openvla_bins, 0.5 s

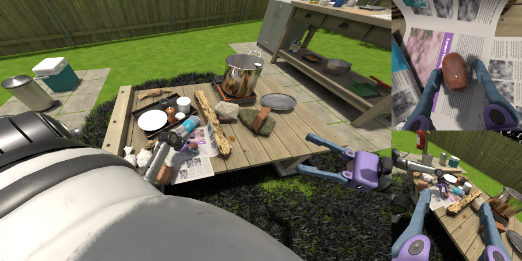R 313 62 368, -77 -32 56, 59 -70 41, 100. L -27 101 784, 49 30 82, 51 66 -55, 70. Camera 693, 0 -64 -77

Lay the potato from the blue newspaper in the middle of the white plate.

128 128 128 128 128 128 255 128 128 128 128 128 128 113
